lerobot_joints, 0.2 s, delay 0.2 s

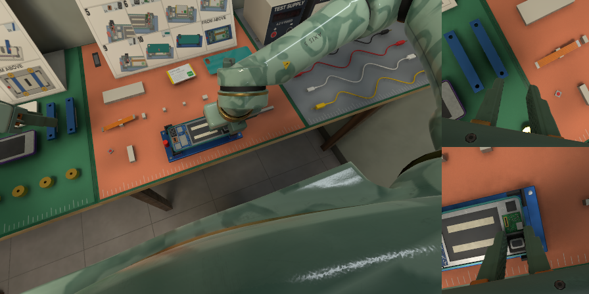R joints 98 36 -111 134 -152 95 75, 392 -127 44, 28 0 -96, 0 -100 0, 22. L joints 114 66 -115 117 -112 61 -4, 506 263 114, 32 -27 -91, -64 -77 0, 30. Torso joints 269. Base. Camera 151 -21 479, 38 -15 -91, -36 -93 0
{"right_j1.pos": 98.0, "right_j2.pos": 36.2, "right_j3.pos": -110.7, "right_j4.pos": 133.5, "right_j5.pos": -152.1, "right_j6.pos": 94.5, "right_j7.pos": 75.1, "right_grip.pos": 20, "left_j1.pos": 114.3, "left_j2.pos": 65.7, "left_j3.pos": -114.9, "left_j4.pos": 116.9, "left_j5.pos": -112.3, "left_j6.pos": 60.9, "left_j7.pos": -4.0, "left_grip.pos": 27, "t1.pos": 269.5, "forward.pos": 0.0, "left.pos": 0.0, "turn_left.pos": 0.0}

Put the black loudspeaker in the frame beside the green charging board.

{"right_j1.pos": 97.9, "right_j2.pos": 36.0, "right_j3.pos": -110.7, "right_j4.pos": 133.6, "right_j5.pos": -152.2, "right_j6.pos": 94.6, "right_j7.pos": 75.2, "right_grip.pos": 17, "left_j1.pos": 114.2, "left_j2.pos": 65.6, "left_j3.pos": -114.9, "left_j4.pos": 117.4, "left_j5.pos": -112.5, "left_j6.pos": 60.8, "left_j7.pos": -3.8, "left_grip.pos": 27, "t1.pos": 269.6, "forward.pos": 0.0, "left.pos": -0.1, "turn_left.pos": 0.0}
